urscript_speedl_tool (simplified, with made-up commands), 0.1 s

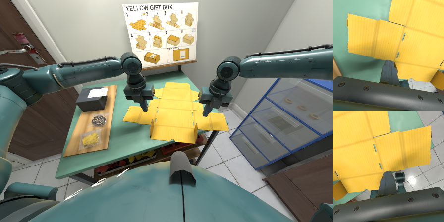R 174 370 329, -10 100 0, 99 10 -11, 0. L -99 371 359, 9 100 -2, 99 -9 -11, 0. Base. Head 6 47. Camera 1217, 0 73 68, 100 0 0

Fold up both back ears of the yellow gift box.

right: speedl(in_tool([0.234, 0.071, 0.043, -0.23, 0.04, -0.01]), a=5)
right: rq_move(255)
left: speedl(in_tool([0.239, -0.070, 0.041, 0.16, 0.01, 0.00]), a=5)
left: rq_move(255)
set_base([0.000, 0.000, 0.00])
set_head([0.00, 0.00])
